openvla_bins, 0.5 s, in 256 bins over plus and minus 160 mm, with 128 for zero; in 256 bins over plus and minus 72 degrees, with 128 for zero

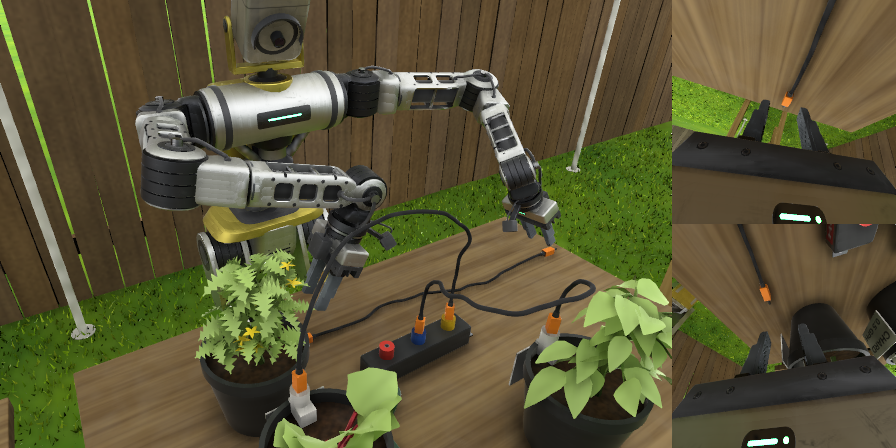R -35 124 845, -38 87 31, 47 47 -75, 40. L 475 28 1126, 48 65 59, -53 -33 78, 40. Base. Camera 668, -1 -86 -51

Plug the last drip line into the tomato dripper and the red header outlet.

112 161 168 118 123 140 92 153 121 147 145 139 125 92 128 128 128
